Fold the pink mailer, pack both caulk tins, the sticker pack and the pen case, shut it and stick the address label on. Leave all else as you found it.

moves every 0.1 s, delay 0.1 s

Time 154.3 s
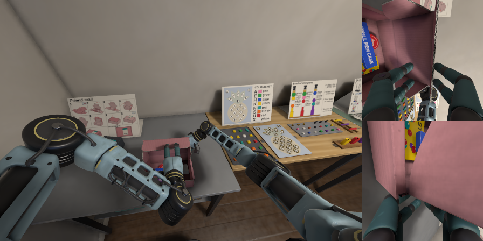C541 R495648356429569487432428487007t519488631i519511631m481511631r481489631e566593295 L489603323491544589496410544044t519531631i519471631m481471631r481534632e425547293

L499458505466500496500r500497500
L498461513465500495500
L498465520465501495500
L498470525465501495500
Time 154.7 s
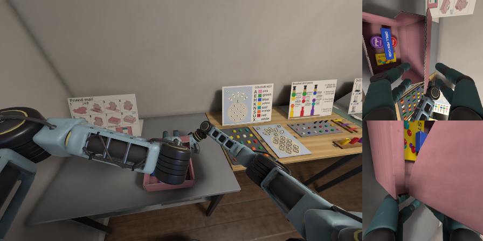C541 R495648356429569487432428487007t519488631i519511631m481511631r481489631e566593295 L488592324492573568493431572047t519532631i519469631m481468631r481534632e417542290

L498476528465501495500
L497481528465500495500
L497487526466500495500
L498491519472500496500
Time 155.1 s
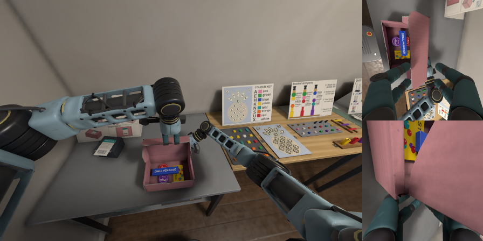C541 R495648356429569487432428487007t519488631i519511631m481511631r481489631e566593295 L488583334496596527491473596047t519532631i519469631m481468631r481533632e421541291

hold
L499498503494500499500
hold
hold
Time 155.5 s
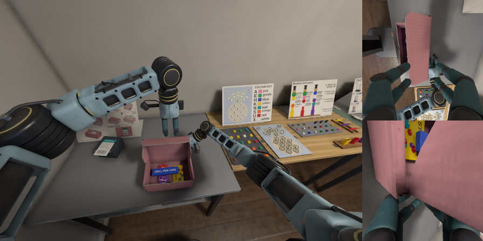C541 R495648356429569487432428487007t519488631i519511631m481511631r481489631e566593295 L487581337499600507491493599047t519532631i519469631m481468631r481533632e425542292

hold
L499514503497500499500
L498527506494500499500e506510503
L498536506494500499500
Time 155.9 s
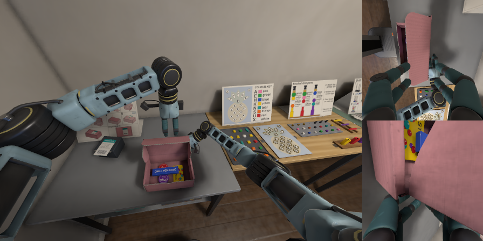C541 R495648356429569487432428487007t519488631i519511631m481511631r481489631e566593295 L487584338499600505491495599047t519532631i519469631m481468631r481533632e426544293

L498535503496500499500
L499534499
L499532497
L499531494
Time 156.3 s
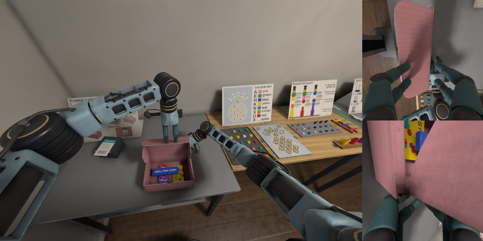C541 R495649356429569487432428487007t519488631i519511631m481511631r481489631e566593295 L487595339500600500491500600047t519532631i519469631m481468631r481533632e426548293

L500530490
L501527483
L502525476
L502524471503500501500
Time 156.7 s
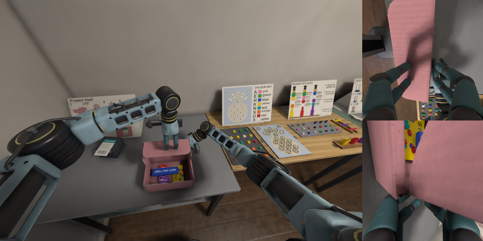C541 R495649356429569487432428487007t519488631i519511631m481511631r481489631e566593295 L487606335500600500491500600047t519532631i519468631m481468631r481533632e423554292

L502525470506500501500m500501500
L502526472513500502500
L502527474519500502500e484503495
L502526478525500503500e488503496
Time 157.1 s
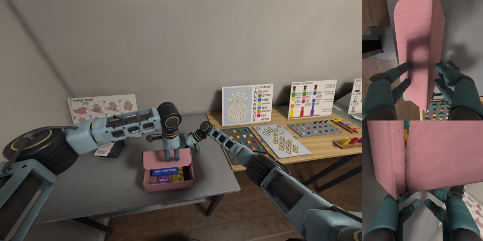C541 R495649356429569487432428487007t519488631i519511631m481511631r481489631e565593295 L488615326499600510491490599047t519532631i519468631m481468631r481533632e418557291

L502525480527500503500e494502498
L501523484528501503500e499507499
L501522487528501503500e506508501
L501525488525501502500
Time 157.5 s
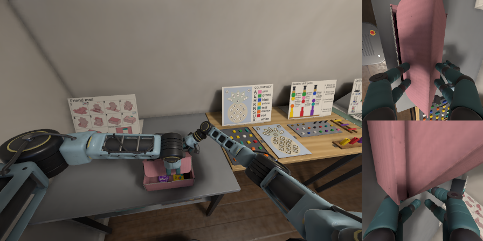C541 R495649356429569487432428487007t519488631i519511631m481511631r481489631e565593295 L488623321496591540492459591048t519532631i519468631m481468631r481533632e417559291

L501527489519500501500
L501525490504500500500
Ri500501500 L501520491489500499500
L500514492478500498500
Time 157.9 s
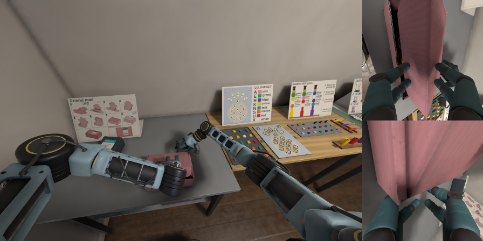C541 R495649356429569487432428487007t519488631i519511631m481511631r481489631e565593295 L489632317495583555492445583048t519532631i519468631m481468631r481533632e419563291

L500509493473500497500
Ri500501501 L500506494471500496500t500499500r500498500
L500505495470500496500r500498499
L500506496470500496500
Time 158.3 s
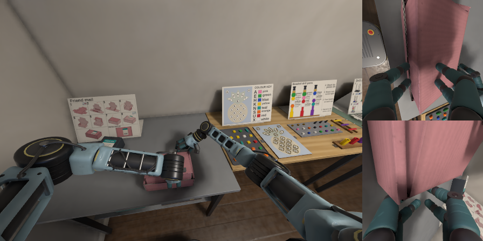C541 R495649356429569487432428487007t519488631i519512631m481511631r481489631e565593295 L489635315497595531491469595048t519533631i519468631m481468631r481533632e417564290

Ri500499500 L501508497472500496500r500497499
L501509497478500497500
L501509498485500498500t500498500r500499500
L500506498492500499500
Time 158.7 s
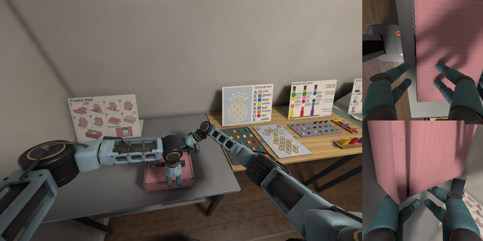C541 R495649356429569487432428487007t519488631i519512632m481511631r481489631e566593295 L489638313500600499491501600048t519533631i519468631m481469631r481531631e418567290

hold
hold
hold
R516492507500501499500t500495500i500505500m500506500r500494500 L489481501503494495500t500494500i500505500m500505500r500495501
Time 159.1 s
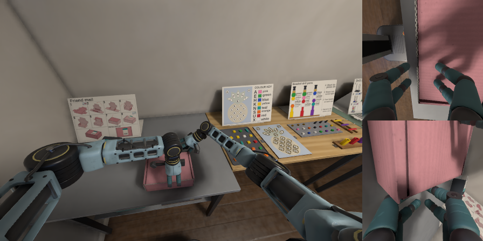C541 R495649356429569487432428487007t519488631i519512631m481511631r481489631e566593295 L489639313501600492491508599047t519532631i519468631m481469631r481531631e419569290

R534485514500504498500t500486500i500514500m500514500r500486500 L478465502505488490500t500495500
R554482516499510495500 L463464504506476484500t500495500i500505500m500505500r500495500
R564484509499517491500 L454478505504467481500t500497499i500504499m500504499r500496499e432496462
R562488501497524488500e557492481 L450491505502461479500t500493498i500511497m500511497r500490497e434501453
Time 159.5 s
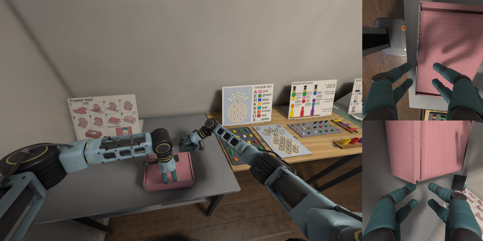C541 R507645360431572492429430493030t519476632i519523632m481523631r481477631e576591293 L482630314514599498475506597038t519526631i519473631m481473631r481527631e402566282

R552492494496529485500 L451497505501459478500t500499500i500502500m500501500r500499500
R536496488494532485500 L454499504501459478500t500501501
R524499486492533485500 L455500504502459478500t500503501i500496501
R514501484491534486500 L455500504503459477500
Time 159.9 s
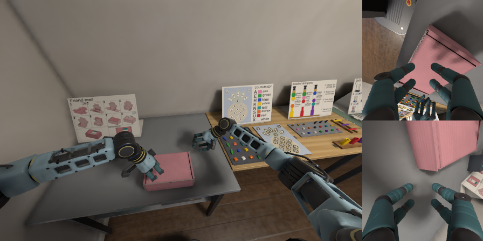C541 R524642360443582508420442518035t519474631i519525632m481525631r481475631e590588287 L468629317535593510439514578031t519524631i519477631m481477631r481523630e386567269

R510502484489534486500 L455500504505459477500
R508503484488534487500 L454500504506460476500r500501500
R508503484487534488500 L453500504507460476500
R508503484486535490500 L450502505507461474500
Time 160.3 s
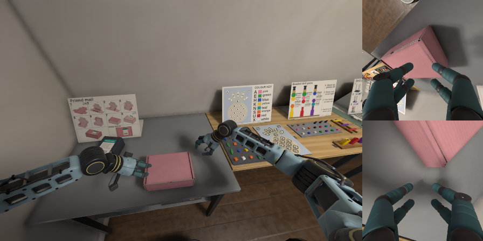C541 R529644354465592516429462559035t519474631i519526632m481525631r481475631e595586285 L451628320549579538414535538035t519525631i519474631m481475631r481525631e372566243

R508503485485533492500 L449503506508464474500
R506502488487527495500 L457503504507473478500
R504501491491519497500 L468503503506482484500
R503501494493513498500 L477504502505488488500
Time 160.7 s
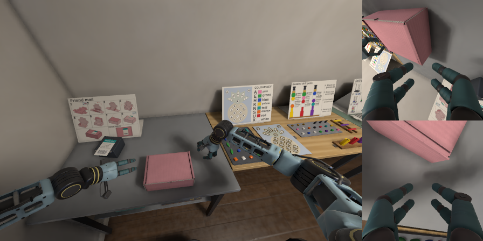C541 R532645350478597511453479586035t519474631i519526632m481525631r481475631e594587286 L435629323549561563419558508035t519525631i519474631m481475631r481525631e370563230

R504501495494511499500 L481504503504490489500
R504501495495510499500 L482504502504491489500
R503501495495510499500 L483504502503491489500e502510489
R503501494494511499500e497501501 L480506502504490488500e504519484
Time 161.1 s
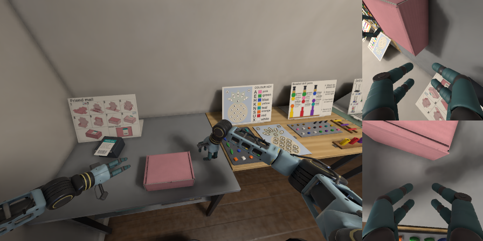C541 R533645348481598508465486593035t519474631i519526632m481525631r481475631e593587286 L428630324548551571427568501035t519525631i519474631m481475631r481525631e370564227

R504501493493514499500e498500502 L475508503505488485500e506525481
R504501492492517499500 L469511504505487482500e508528481
R505501491491518499500 L466512504506487480500e509528484
R504501493492514500500 L461515505508484475500e512533487
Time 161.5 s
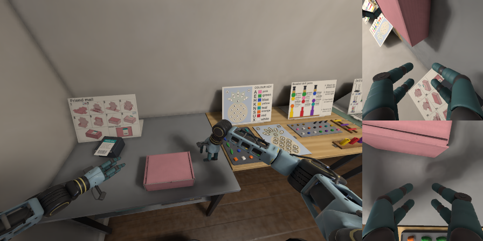C541 R534646346482598503479493597035t519474631i519526632m481525631r481475631e593587286 L421632326547540578438579496035t519525631i519474631m481475631r481525631e371569222

L456517507510480470500
R501500498498503500500 L450519509512475466500
L445520511512473465500
L442520516510473470500
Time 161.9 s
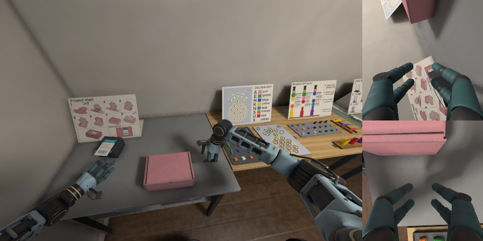C541 R535646344483598498491500600035t519474631i519526632m481525631r481475631e593588286 L404638330536514592474597495035t519525631i519474631m481475631r481525631e378586218

L440519521508475479500
L454515519504481488500
L474508512
L491503505500495498500
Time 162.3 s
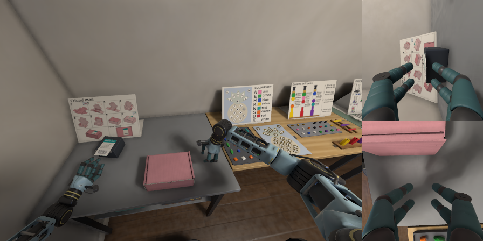C541 R535646344483598498491500600035t519474631i519526632m481525631r481475631e593588286 L385644336513500599499600500035t519525631i519474631m481475631r481525631e384596222

hold
L501499500
hold
hold
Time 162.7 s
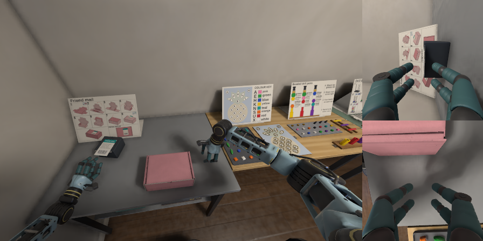C541 R535646344483598498491500600035t519474631i519526632m481525631r481475631e593588286 L384644337511500599500600500035t519525631i519474631m481475631r481525631e385596223

hold
L501498500
R501500500 L502498500
hold
hold
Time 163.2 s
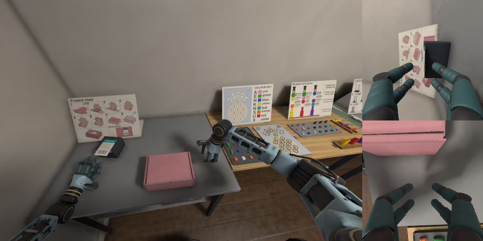C541 R535646344483598498491500600035t519474631i519526632m481525631r481475631e593588286 L384644337511500599500600500035t519525631i519474631m481475631r481525631e385596222

hold
L502501514t500498500i500502500m500503500r500498500
L504503527t500495500i500505500m500505500r500495500
L505503535m500505500
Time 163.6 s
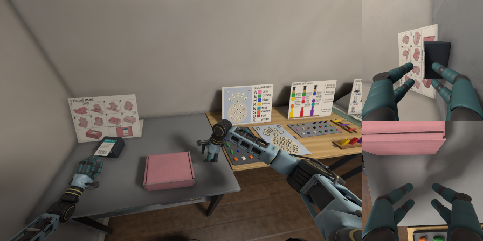C541 R535646345483598499491500600035t519474631i519526632m481525631r481475631e593588286 L385644341511500599500600500032t519524631i519476631m481477631r481524631e386598226

L504502531t500495500i500505500m500505500r500495500
L503500520t500495500i500505500m500505500r500495500
R501499498 Lt500495500m500505500r500495500
Lt500495500i500504500m500505500r500495500
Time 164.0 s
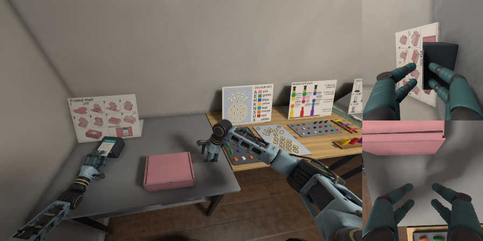C541 R535646344483598498491500600035t519474631i519526632m481525631r481475631e593588286 L386645349511500599500600500020t519517631i519482631m481482631r481518631e389600233

Lt500495500i500504500m500505500r500495500
Lt500495500i500504500m500505500r500495500
Lt500495500i500504500m500505500r500495500
Lt500495500i500504500m500505500r500495500
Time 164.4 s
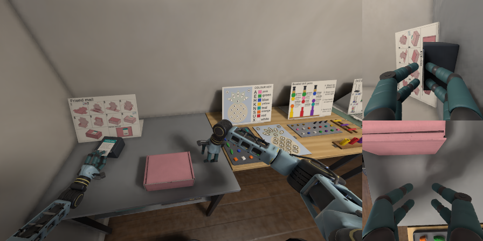C541 R535646344483598498491500600035t519474631i519526632m481525631r481475631e593588286 L386645349511500599500600500009t519511631i519486631m481488631r481513631e389600233

Lt500495500i500504500m500505500r500495500
Lt500495500i500504500m500505500r500495500
Lt500496500i500504500m500505500r500495500
Li500504500r500496500
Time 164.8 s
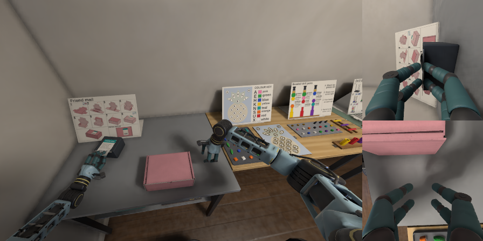C541 R535646344483598498491500600035t519474631i519526632m481525631r481475631e593588286 L386645349511500599500600500000t519506631i519490631m481492632r481507631e389600233

Li500501500m500502499r500499500
Lt500495497i500506497m500508496r500493496
Lt500491495i500512494m500514492r500487493
Lt500490494i500515492m500517491r500484491
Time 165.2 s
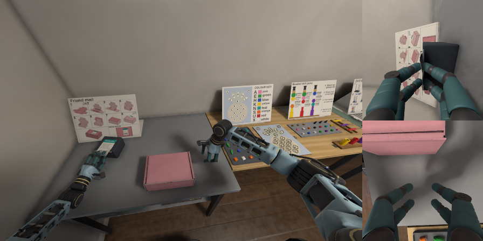C541 R535646344483598498491500600035t519474631i519526632m481525631r481475631e593588286 L386645350511500599500600500000t519504630i519492630m481493631r481506631e389600233

Lt500491495i500514493
Lt500491496
hold
R500498499 L500497498r500486493
R500492499e499493501 L500492498e500492501
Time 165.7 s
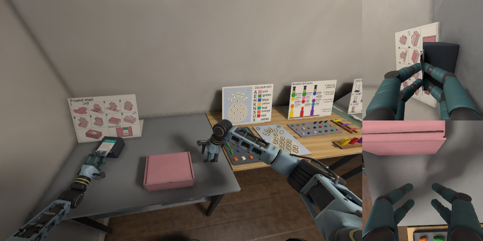C541 R535646344483598498491500600035t519474631i519526632m481525631r481475631e593588286 L386645350511500599500600500000t519504630i519492630m481494631r481505630e389600233

R500483499e499484501 L500483498e500484501
R501474499e499476501 L500474498e500476501
R501468499e500472501 L501467498e498472499
R501467499e500472501 L501467499e498471499
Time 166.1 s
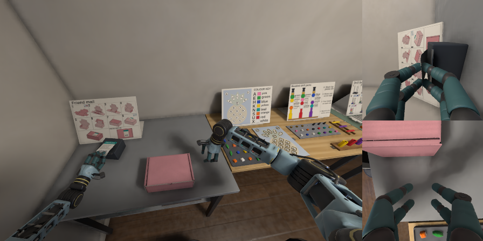C541 R535645344483598498491500600035t519474631i519526632m481525631r481475631e593587286 L386644349511500599500600500000t519504630i519492630m481494631r481505630e388600232

R500471499e499473501 L501470500e499473500
R500473499e499474501 L500472500e500474501
R500474499e499475501 L501473500e501475501
R501474499e499475500 L501473499e501475501
